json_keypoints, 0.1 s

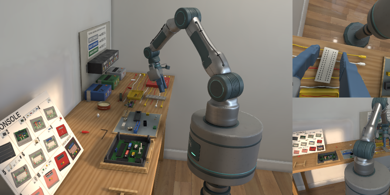R 194 -495 66, -27 23 -94, 46 88 8, 59. Base. Camera 675 1180 660, -21 -91 -35, -98 21 4
{"arm": {"points": [226.0, -522.5, 178.2, 175.8, -530.4, 62.5, 212.2, -460.5, 69.0]}, "base": [0.0, 0.0, 0.000]}

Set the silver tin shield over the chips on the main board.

{"arm": {"points": [227.5, -525.6, 154.7, 177.2, -533.4, 39.1, 213.6, -463.5, 45.6]}, "base": [-0.1, -0.1, 0.000]}
